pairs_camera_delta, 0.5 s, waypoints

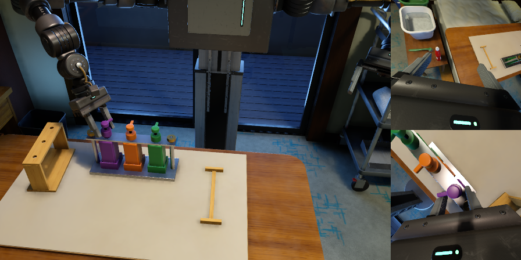R -283 -2 1074, 34 87 36, -59 49 -64, 43. L 464 -88 892, -43 90 -12, -85 -35 40, 110. Base. Camera 820, 1 -79 -61

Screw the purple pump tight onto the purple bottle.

R: position x=-8 y=-17 z=-7 rotation rx=+0.0 ry=-0.1 rz=-0.1 grip=+25 | L: position x=+0 y=+0 z=+0 | base forward=+0 left=+0 turn_left=+0.0
